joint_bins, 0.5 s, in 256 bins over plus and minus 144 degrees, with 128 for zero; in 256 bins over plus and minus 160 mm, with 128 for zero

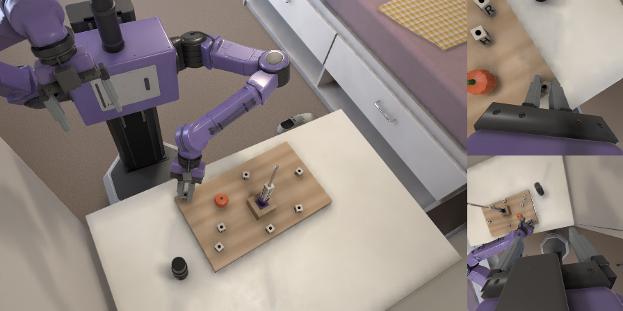R joints 156 24 78 70 -2 -133 99, 428 -101 473, 38 10 -92, 2 -99 -10, 94. L joints 108 44 75 122 58 70 28, 486 55 45, 40 -28 -87, -58 -82 -1, 20. Torso joints 717. Base. Camera 895 -52 1042, -42 27 -87, 41 91 8

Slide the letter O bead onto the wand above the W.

128 128 128 128 128 128 128 255 135 130 131 125 135 136 123 1 128 128 128 128
